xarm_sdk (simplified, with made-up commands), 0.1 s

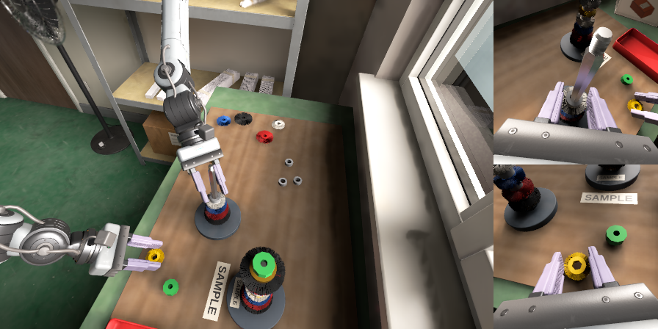R 250 -158 36, 66 38 -64, 50 -87 0, 40. L 336 0 132, 59 -49 -64, -64 -77 0, 38. Base. Camera 516 -263 615, -23 60 -77, 92 38 2
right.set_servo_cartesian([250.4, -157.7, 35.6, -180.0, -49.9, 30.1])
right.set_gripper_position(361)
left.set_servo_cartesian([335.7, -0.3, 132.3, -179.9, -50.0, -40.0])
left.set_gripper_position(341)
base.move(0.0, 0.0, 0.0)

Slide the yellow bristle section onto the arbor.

right.set_servo_cartesian([255.4, -147.8, 69.6, -180.0, -49.9, 31.1])
right.set_gripper_position(272)
left.set_servo_cartesian([304.6, 15.3, 135.3, -179.9, -49.9, -40.1])
base.move(0.0, 0.1, 0.0)
